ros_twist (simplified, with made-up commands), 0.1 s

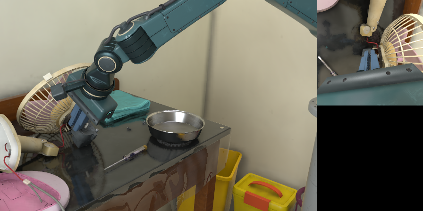R 648 37 73, 37 -43 -82, 67 -49 56, 6. Camera 537 856 426, -8 -93 -35, -100 7 4

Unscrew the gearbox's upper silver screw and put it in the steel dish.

twist: {linear: {x: 0.008, y: -0.007, z: 0.007}, angular: {x: 0.63, y: -0.73, z: -1.45}}
gripper: {position: 0.007}
